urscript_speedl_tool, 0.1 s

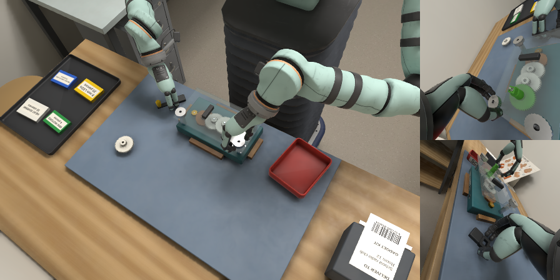R -174 708 543, 0 100 0, 31 0 -95, 25, tips 13 20 104, 18 57 105, 3 58 105. L 4 640 362, 1 100 -1, 89 -1 46, 28, tips 12 -18 105, 18 -59 106, 4 -58 106. Base. Camera 1558, -8 86 50, 100 10 0

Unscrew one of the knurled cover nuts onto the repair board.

speedl(in_tool([0.005, 0.010, -0.074, 0.00, 0.00, 0.38]), a=5) # right
rq_move(150) # right
set_thumb([0.000, 0.000, 0.000]) # right
set_index([0.000, 0.000, 0.000]) # right
set_middle([0.000, 0.000, 0.000]) # right
speedl(in_tool([0.006, 0.001, 0.000, -0.04, 0.00, 2.07]), a=5) # left
rq_move(151) # left
set_thumb([-0.001, -0.011, 0.005]) # left
set_index([0.000, 0.000, 0.000]) # left
set_middle([0.000, 0.000, 0.000]) # left
set_base([0.000, 0.000, 0.00])
